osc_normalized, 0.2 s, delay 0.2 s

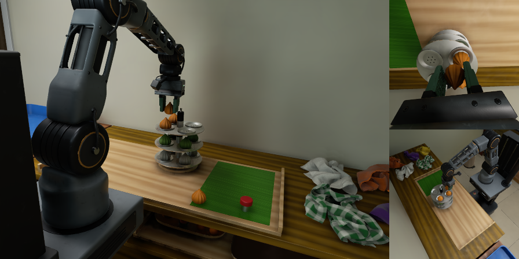R 489 -28 253, 0 0 -100, -15 99 0, 36. Base. Camera -344 -404 466, 91 30 -30, 33 -94 7

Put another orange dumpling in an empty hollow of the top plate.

[0.054, -0.112, -0.121, 0.005, -0.003, -0.027, 0.24, 0.000, 0.000, 0.000]
